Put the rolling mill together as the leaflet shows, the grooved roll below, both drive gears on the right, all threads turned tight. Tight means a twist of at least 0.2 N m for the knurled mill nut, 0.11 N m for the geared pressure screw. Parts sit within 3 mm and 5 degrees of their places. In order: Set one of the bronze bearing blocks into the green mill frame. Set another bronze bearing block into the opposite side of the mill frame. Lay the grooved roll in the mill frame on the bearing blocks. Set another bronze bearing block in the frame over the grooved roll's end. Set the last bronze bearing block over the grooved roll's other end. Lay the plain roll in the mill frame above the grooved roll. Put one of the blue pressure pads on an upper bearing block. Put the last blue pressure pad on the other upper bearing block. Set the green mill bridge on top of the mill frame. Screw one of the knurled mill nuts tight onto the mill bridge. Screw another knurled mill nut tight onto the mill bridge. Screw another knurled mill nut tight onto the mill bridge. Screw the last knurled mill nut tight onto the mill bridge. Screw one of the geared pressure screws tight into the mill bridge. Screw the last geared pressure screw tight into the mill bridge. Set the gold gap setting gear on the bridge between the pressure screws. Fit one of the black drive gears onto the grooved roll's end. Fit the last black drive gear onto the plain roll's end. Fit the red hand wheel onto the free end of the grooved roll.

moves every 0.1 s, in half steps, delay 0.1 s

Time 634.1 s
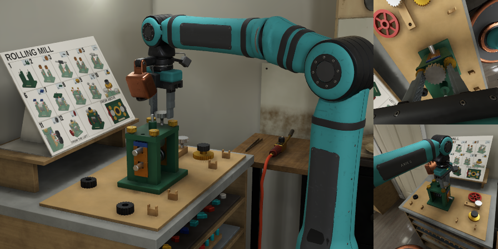C515 R480594631500600500585501447047

R500498498500364498500
R500498498500366500500
R502498498500398500500
R502498498500442500460
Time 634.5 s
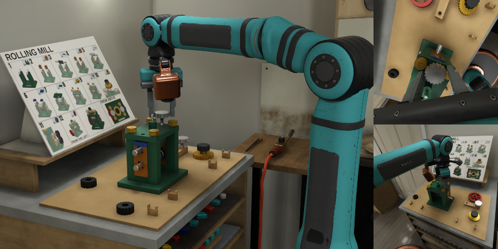C515 R480594631500600500597500525047

R502498498500480500460
R502498498500496500460
R502498498500500500490
R502498498500502500490
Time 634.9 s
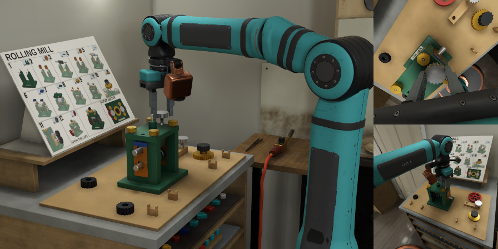C515 R480594631500600500587500549038

R502498498500534500490
R502498498500576500500
R502498498500614500500
R502498498500630500500
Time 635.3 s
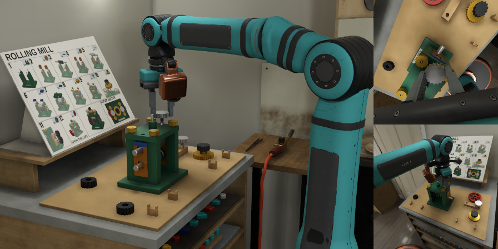C515 R480594631500600500597500525038

R502498500500634500500
R502498500500634500500
R502498500500634500500
R504498498500634500500
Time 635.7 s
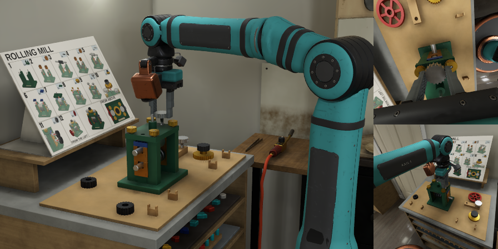C515 R480594631500600500579500439038

R504498498500634500500
R504498498500634500500
R504498498500634500500
R504498498500636500500
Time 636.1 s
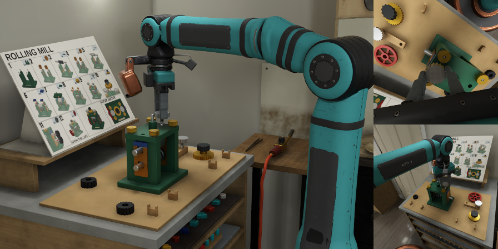C515 R480595631500600500521500402038

R504498498500636500500
R504498496500636500500
R504498496500634500500
R504498496500634500500
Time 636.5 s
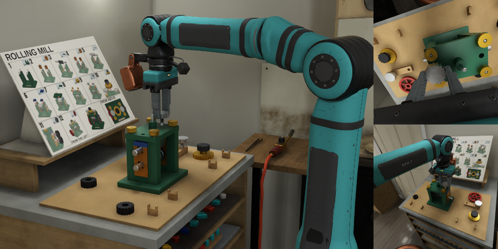C515 R480595631500600500443500418038

R504498496500634500500
R504498496500634500500
R504498494500634500500
R504498494500634500500
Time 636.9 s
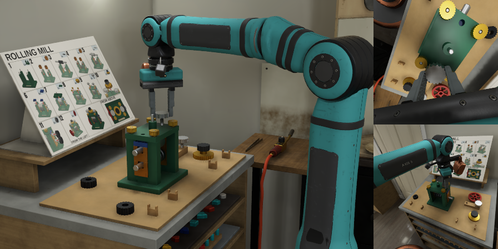C515 R480595631500600500401500484038

R502498494500634500500
R502498494500634500500
R502498494500634500500
R502496494500634500500
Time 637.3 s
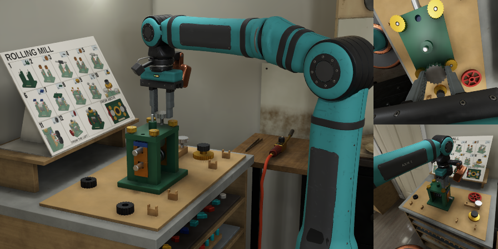C515 R480595631500600500421500561038

R502496496500634500500
R500496496500636500500
R500496496500636500500
R500496496500634500500
